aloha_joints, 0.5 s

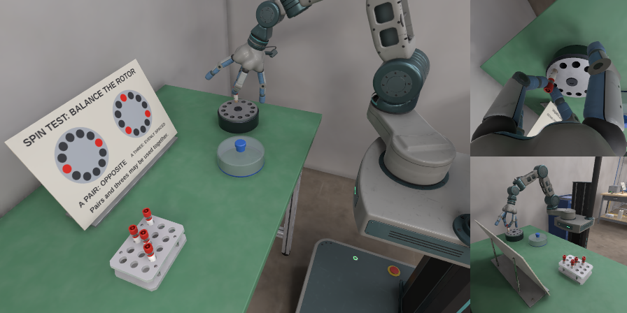R joints 62 -52 18 106 -12 33 -107, 610 -167 106, 40 11 -91, -27 96 0, 11, tips 0 -15 157, 98 0 156, 0 15 157, -98 0 156. Torso joints 588. Camera 218 687 610, 33 -68 -65, -91 -40 -4
[1.081, -0.903, 0.320, 1.855, -0.217, 0.570, -1.868, 0.07, 0.000, -0.015, 0.157, 0.098, 0.000, 0.156, 0.000, 0.015, 0.157, -0.098, 0.000, 0.156, 0.588]

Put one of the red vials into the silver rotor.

[1.083, -0.906, 0.361, 1.884, -0.207, 0.500, -1.885, 0.00, 0.000, -0.005, 0.152, 0.098, 0.000, 0.156, 0.000, -0.001, 0.148, -0.098, 0.000, 0.156, 0.588]
